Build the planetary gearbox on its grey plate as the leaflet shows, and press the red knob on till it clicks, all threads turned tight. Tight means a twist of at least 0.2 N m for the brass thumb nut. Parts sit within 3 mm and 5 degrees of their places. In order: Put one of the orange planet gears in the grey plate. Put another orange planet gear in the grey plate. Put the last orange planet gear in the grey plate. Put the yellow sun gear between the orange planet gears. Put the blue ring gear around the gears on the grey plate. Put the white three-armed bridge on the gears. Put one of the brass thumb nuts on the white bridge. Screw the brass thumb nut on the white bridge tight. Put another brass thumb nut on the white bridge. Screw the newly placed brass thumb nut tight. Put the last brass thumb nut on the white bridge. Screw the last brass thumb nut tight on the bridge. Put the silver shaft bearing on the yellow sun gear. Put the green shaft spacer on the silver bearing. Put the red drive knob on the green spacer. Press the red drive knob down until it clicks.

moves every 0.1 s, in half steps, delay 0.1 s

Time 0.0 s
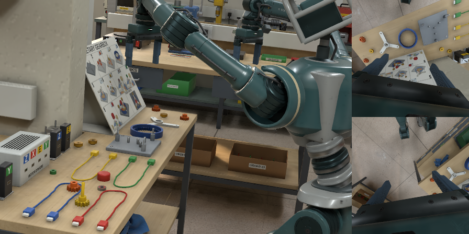C515 R572587773500600500431500428110e642545796 L481586721501600501431501427110e507548652

hold
B501501504
B504503514
B508506528
B512510542
B516513553
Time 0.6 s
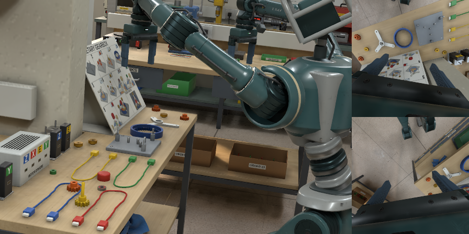C515 R564587771500600500435500424110e635545797 L477586713500600501436501423110e507548648

B518515562
B520517569
B521518574
B521518575
B520517572
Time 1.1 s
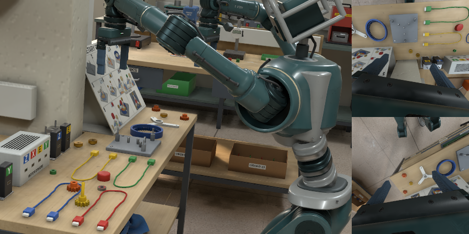C515 R530588753500600500456500410110e595545797 L459586676500600501457501410110e505548621

B519516568
B517515560
B514512550
B511509537
B507505525
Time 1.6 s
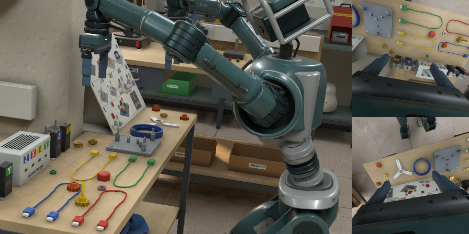C515 R504588731500600500477500403110e556545787 L453586639500600501478501402110e510548595

B503502511
hold
hold
hold
hold
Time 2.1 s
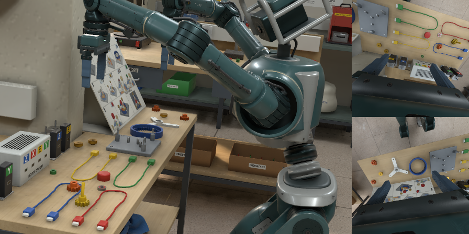C515 R502587728500600500480500402110e549545784 L453586635500600501481501402110e512548591

hold
hold
R507508518500500500460 L499512484500498500460
R515520537500500500460 L498528466500498500460
R524532561500502500460 L497546448500496500460
R532540577500502500460 L496556434500494500460
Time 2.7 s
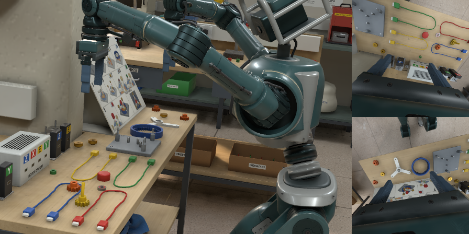C515 R504590733500600500480500402094e551547788 L453590630500600501482501402092e512550588

R535544585500502500460e562540560 L496562424500492500460
R535544585500502500460 L497564422500494500461
R534542587500502500500 L497564422498494499500
R534544587501502498500 L496564424498494499500e519530462
R534544587501502498500 L497564425500494500500e520536460
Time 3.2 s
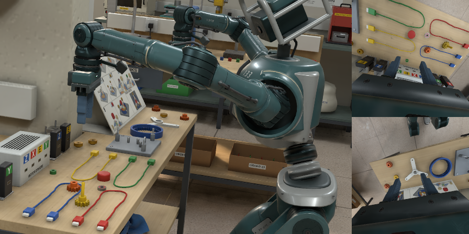C515 R513602756500600499478499402049e567560803 L451608609500600500488501401047e516559574

R534544584 L497564425499492502500e516546462
R532540580502502501500 L497568432
R528536572 L495570444500494500500
R521528554501502498500 L498564463500496500500
R513516533 L501552483
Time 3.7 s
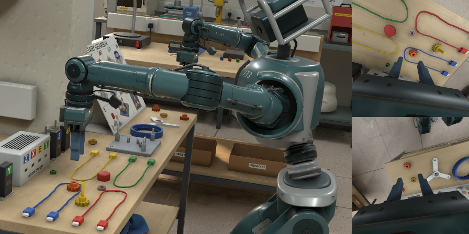C515 R521613777499600500477499403040e585575812 L451626592500600500494500400040e521570566

R506508515 L501534496
R502502504 L500518500
L500508500
hold
hold
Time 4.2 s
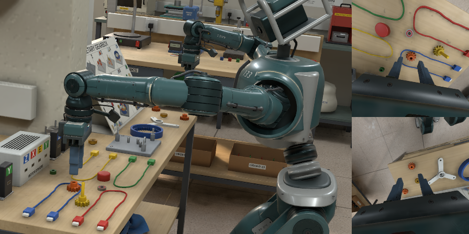C515 R523615780500600500476500403040e588577812 L451633590500600500494500400040e521573564

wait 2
L498512499500500500492
L497528498
L498536496
L497534498
L498524499
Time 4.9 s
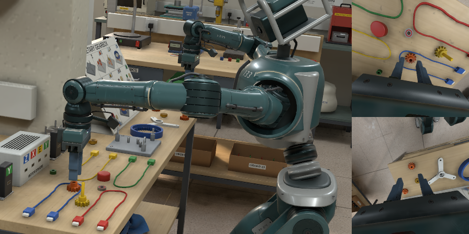C515 R523615780500600500476500403040e588577812 L450638590500600500495500400032e520575564

L500514500
L500508500
L500506500
L500502500
hold
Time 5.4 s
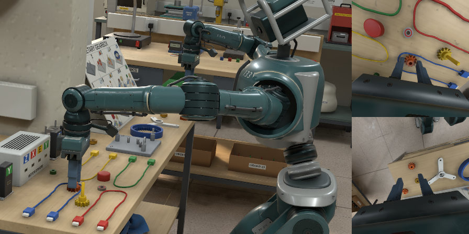C515 R523615780500600500476500403040e588577812 L450642590500600500495500400032e520576564

L500500500500500500468
L500500500
hold
hold
hold
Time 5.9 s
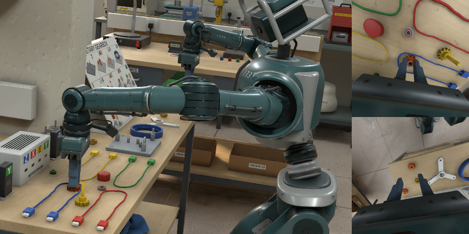C515 R523615780500600500476500403040e588577812 L450642590500600500495500400017e520576564

hold
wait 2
L500478500
L500454500
L502428504500502500500
L503410512500504500500
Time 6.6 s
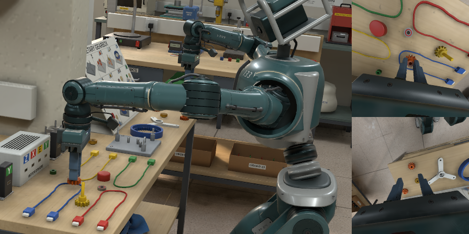C515 R523615780500600500476500403040e588577812 L450633590500600500494500400017e521574564

L510420540500506500500
L518442569500508500500
L525470589500510500500e488474519
L527490599500510500500
L527500599500510500500
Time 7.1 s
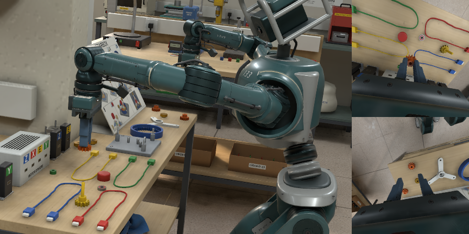C515 R523615780500600500476500403040e588577812 L454619606500600500487500401017e520568567

L526502601501512498500
L528500602501510498500
L529500603500510500500e473478542
L527500599502510501500e472476547
L527500599503510500500e471480551
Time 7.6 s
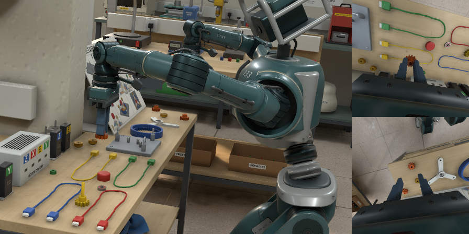C515 R523615780500600500476500403040e588577812 L462619633500600499477499403017e513563576

L528502602501512498500
L528500602500512500500
L528498602502510501500
L528500602502510501500e475484572
L526500601500508500500e476484580
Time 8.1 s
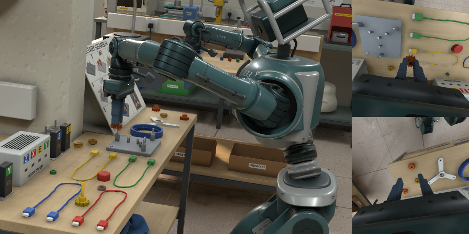C515 R523615780500600500476500403040e588577812 L469619661500600500468500405017e504559592

L527502599500506500500e479490580
L526518588e481502571
L521536574503502500500e483510562
L512548544
L505550514
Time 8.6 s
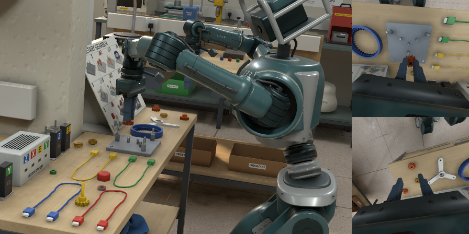C515 R523615780500600500476500403040e588577812 L476625684500600500464500407017e499558612

L500538500
L498522499500500500500
hold
hold
hold
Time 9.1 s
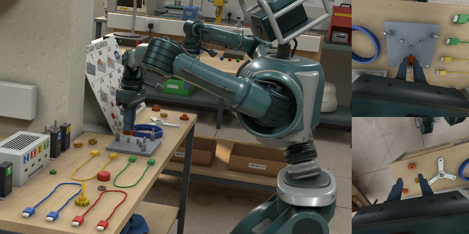C515 R523615780500600500476500403040e588577812 L476632685500600500464500407017e497562614

L500500500
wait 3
L503506500
L506512499
L504510498
L503508500
L500514500
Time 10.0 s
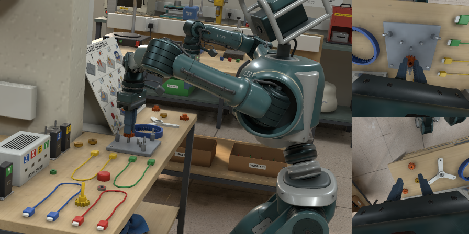C515 R523615780500600500476500403040e588577812 L477634685500600500464500407017e497562614

L500520500
L500524500
L500522500
L502514501
hold
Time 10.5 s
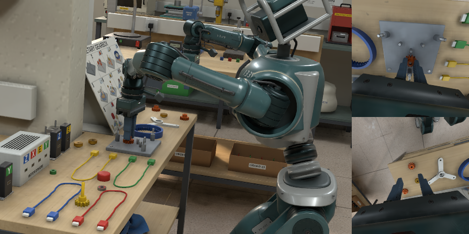C515 R523615780500600500476500403040e588577812 L477639685500600500464500407017e496565614

hold
hold
L500502500500502500510
L500500500
L500498500500500500500
hold
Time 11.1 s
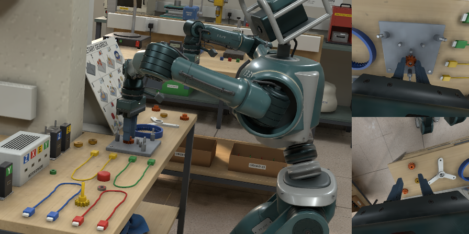C515 R523615780500600500476500403040e588577812 L477639685500600500463500407027e496565614

hold
L500500500
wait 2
R500516500 L500480500
R500534497 L500456500
R500556497 L499428494500496500500e516462489
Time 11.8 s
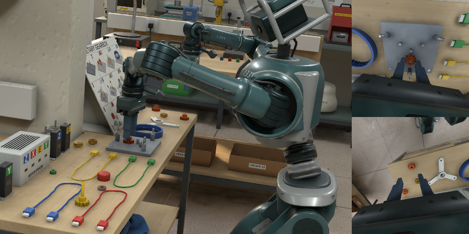C515 R522618780500600500476500403040e588578812 L477634685500600500463500407027e496563614

R499570494 L496414482500492500507
R499562494 L491432450500488500500
R498542496 L486466416500486500500
R500526497 L484486397500484500500
R501516498 L485494398498484499500e529502419
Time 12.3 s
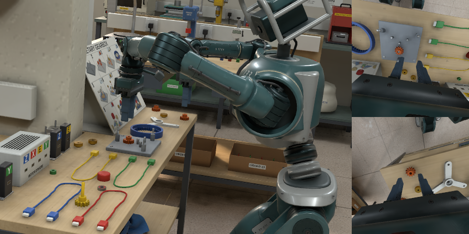C515 R522632779500600500476500403040e589581813 L475620671500600500473500404034e501557604

L484494399498484499500e534502423
L484496399498486499500e534510426
L482496395500484500500e537514425
L482494395500484500500
L484494397498484499500
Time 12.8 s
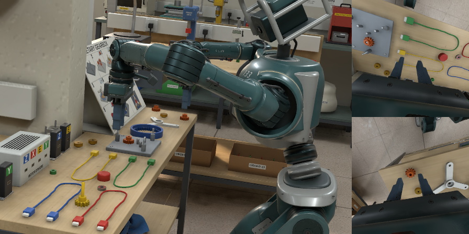C515 R522633779500600500476500403040e589582813 L470619644500600501487501401034e510559582

L484496397497484500500
L484494397499484502500
L484494397500484500500e541518453
L484494397498484499500e538516461
L484494397498484499500e534518466
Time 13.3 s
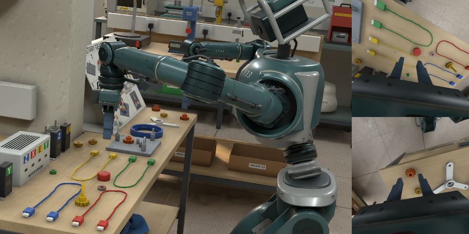C515 R522633779500600500476500403040e589582813 L466617616500600501502501400034e521565567

L484496397500484500500e530520470
L482494398499486502500
L484494399497488500500
L484494399498488499500
L483496407
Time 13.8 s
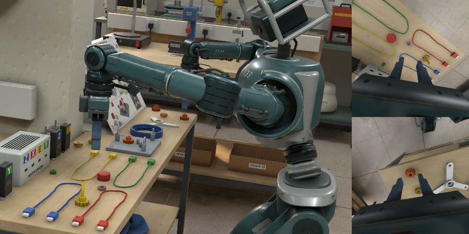C515 R522633779500600500476500403040e589582813 L461616588500600500515500401034e530571559

L486496413
L489496439
L495498461
L496498482
L499500494
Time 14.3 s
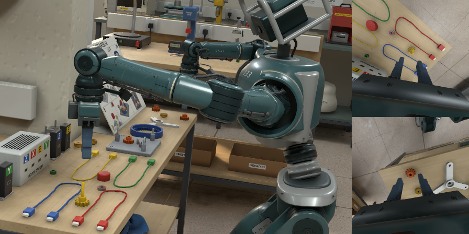C515 R522633779500600500476500403040e589582813 L459615570500600500517500401034e531573557

hold
hold
R500514500500500500492
R499528502
R499534502
R498532499
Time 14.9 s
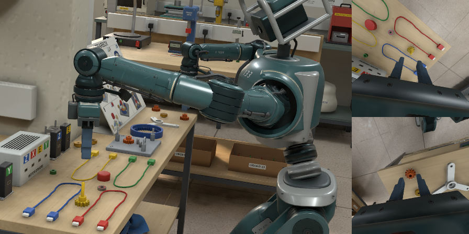C515 R522636779500600500476500403032e589582813 L459615570500600500517500401034e532573557

R500524500
R500516500
R500510500
R500504500
hold
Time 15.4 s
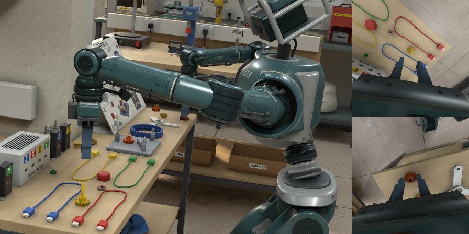C515 R522642779500600500476500403032e588583813 L459615570500600500517500401034e532573557

R500500500500500500468
hold
hold
hold
hold
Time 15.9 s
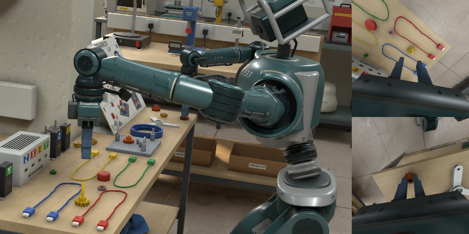C515 R522642779500600500476500403017e588583813 L459615570500600500517500401034e532573557

hold
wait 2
R500480500
R500454500e501486498
R498426496e498478499
R495412486500502500500e490470497 L500500500
